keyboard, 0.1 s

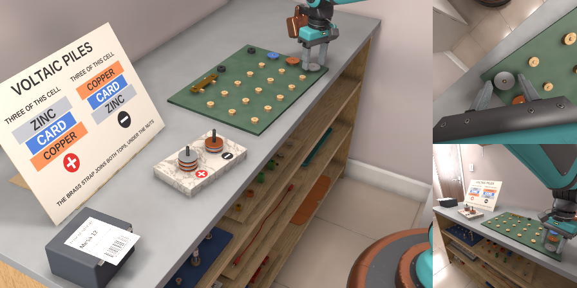R 306 740 1440, 0 100 0, -83 0 -55, 55. Camera 775, 0 59 81, 100 -1 0

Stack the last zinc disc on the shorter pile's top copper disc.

-
